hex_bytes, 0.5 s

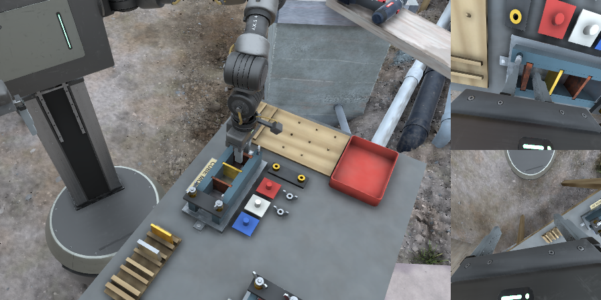R -452 579 513, 0 100 0, 85 0 53, 110. L 54 816 676, 0 100 0, -51 0 -86, 30. Base. Camera 1716, 1 76 64, 100 -1 0

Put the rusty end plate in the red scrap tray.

800800800800800800000802801804800800800FBD800800800
